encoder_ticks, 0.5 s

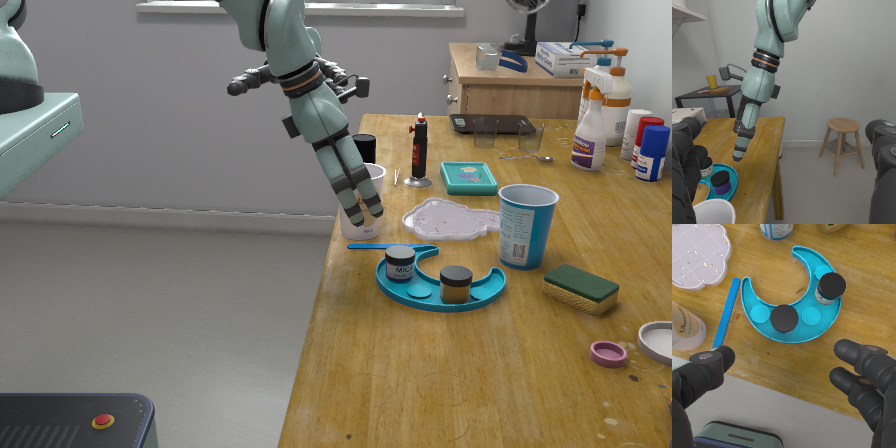R joints -5 47 7 99 122 -29 -30, 715 -113 154, 41 7 -91, 16 -99 0, 95, tips 0 -60 177, 15 58 178, -15 58 178. L joints 23 53 6 92 30 93 -82, 604 101 265, -1 -100 -7, -100 1 -1, 152, tips 0 92 177, 15 -91 178, -15 -91 178. Torso joints 539. Camera 683 -1064 527, 0 91 -41, 100 0 0
1995,2577,2124,3179,3437,1720,1710,95,0,-60,177,15,58,178,-15,58,178,2305,2647,2117,3098,2385,3104,1111,152,0,92,177,15,-91,178,-15,-91,178,539

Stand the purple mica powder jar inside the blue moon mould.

1982,2538,2113,3233,3433,1728,1726,96,0,-60,177,15,59,178,-15,58,178,2305,2647,2117,3099,2386,3103,1111,152,0,92,177,15,-91,178,-15,-91,178,539
